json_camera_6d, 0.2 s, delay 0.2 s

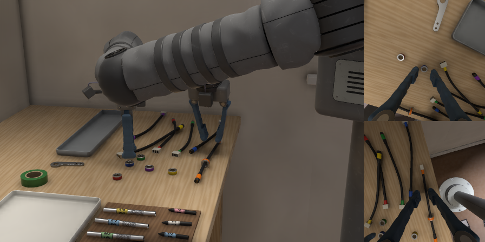R 79 37 1327, 8 83 55, 96 9 -28, 22. L -134 71 1263, 1 95 32, -6 -32 95, 33. Camera 1295, -1 -95 -32
{"right": {"position": [0.079, 0.037, 1.327], "rotation": [0.284, -0.545, 0.789, 0.956, 0.093, -0.280], "gripper": 0.022}, "left": {"position": [-0.134, 0.071, 1.263], "rotation": [-0.998, 0.028, -0.058, -0.064, -0.318, 0.946], "gripper": 0.033}}

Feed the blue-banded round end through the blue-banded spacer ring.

{"right": {"position": [0.093, -0.009, 1.419], "rotation": [0.351, -0.533, 0.770, 0.931, 0.111, -0.348], "gripper": 0.022}, "left": {"position": [-0.133, 0.071, 1.263], "rotation": [-0.998, 0.028, -0.058, -0.064, -0.317, 0.946], "gripper": 0.033}}
